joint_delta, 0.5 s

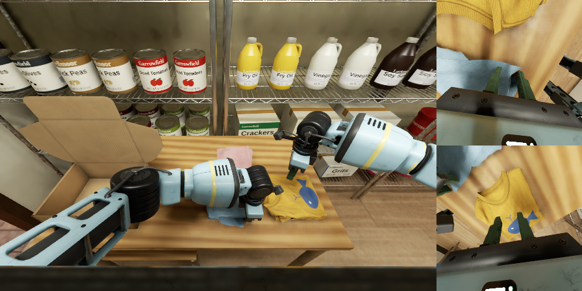R joints 84 47 -85 95 -102 85 -16, 478 -264 945, 1 0 -100, 90 -43 1, 33. L joints 73 -7 -95 71 64 -80 -9, 377 -111 829, 1 0 -100, -100 0 -1, 33. Torso joints 510. Base. Head 0 44. Camera 105 0 1439, 72 0 -69, 0 -100 0

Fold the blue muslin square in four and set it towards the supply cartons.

L491497496486494510494500 E500500
